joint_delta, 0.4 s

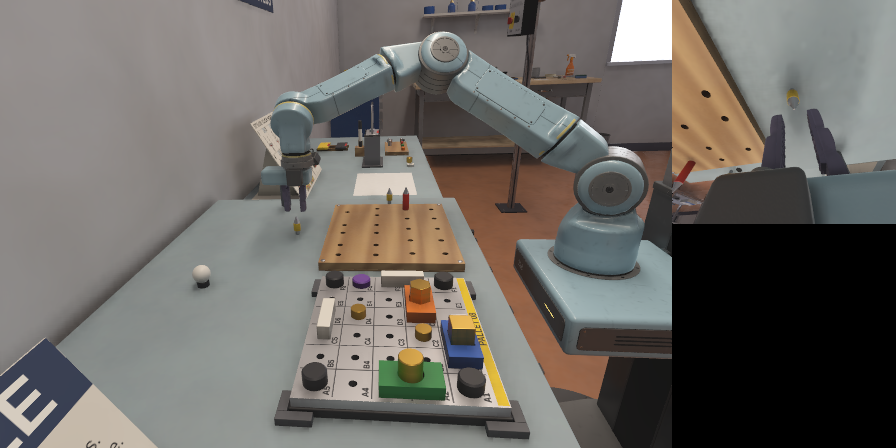R joints 24 53 45 73 -61 82 -91, 681 -19 53, 0 0 -100, 100 -1 0, 24. Torso joints 465. Base. Camera 489 820 359, 13 -92 -38, -99 -12 -5

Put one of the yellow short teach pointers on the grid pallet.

R497513495503498482511500 B500500500
